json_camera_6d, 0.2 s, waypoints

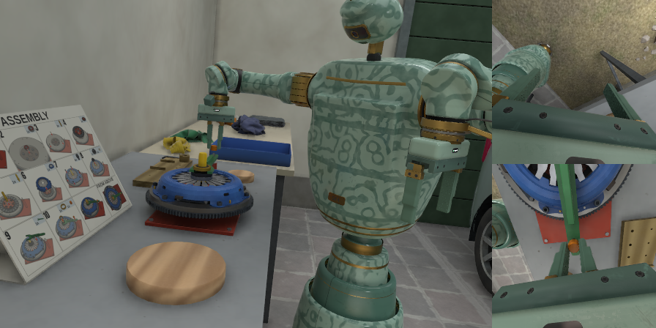R -98 -58 1203, -9 99 12, -100 -8 -3, 18. L 305 77 656, -9 97 22, -78 7 -62, 110. Base. Camera 386, 9 -97 -23
{"right": {"position": [-0.098, -0.058, 1.203], "rotation": [0.017, 0.126, -0.992, -0.996, -0.084, -0.028], "gripper": 0.018}, "left": {"position": [0.305, 0.077, 0.656], "rotation": [0.619, 0.226, -0.752, -0.780, 0.068, -0.622], "gripper": 0.110}, "base": [0.000, 0.000, 0.000]}

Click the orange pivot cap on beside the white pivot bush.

{"right": {"position": [-0.098, -0.050, 1.205], "rotation": [0.009, 0.130, -0.991, -0.996, -0.083, -0.020], "gripper": 0.000}, "left": {"position": [0.304, 0.077, 0.656], "rotation": [0.615, 0.230, -0.754, -0.783, 0.064, -0.619], "gripper": 0.110}, "base": [0.000, 0.000, -0.001]}
